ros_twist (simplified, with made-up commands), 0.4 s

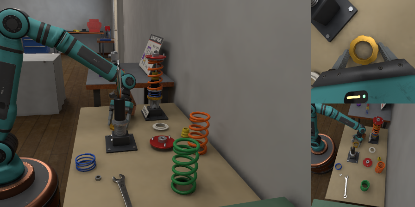R 594 -191 17, -35 -34 -87, -66 75 -3, 85. Camera 193 -1256 529, 47 82 -33, 87 -49 3

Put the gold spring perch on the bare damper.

twist: {linear: {x: -0.011, y: -0.016, z: 0.169}, angular: {x: 0.02, y: 0.00, z: 0.09}}
gripper: {position: 0.079}
